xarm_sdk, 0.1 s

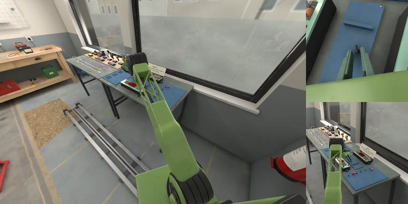R 1037 8 841, -26 -59 -76, -91 41 0, 21. Base. Head -16 42. Camera 20 172 1474, 71 -20 -67, -28 -96 0
arm.set_servo_cartesian([1036.9, 8.1, 841.5, 179.8, -40.1, -114.0])
arm.set_gripper_position(170)
base.move(0.0, 0.0, 0.0)
head.move(-16.0, 42.1)

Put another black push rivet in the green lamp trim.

arm.set_servo_cartesian([1034.5, 1.4, 833.5, 179.8, -40.1, -114.0])
base.move(0.1, 0.1, 0.0)
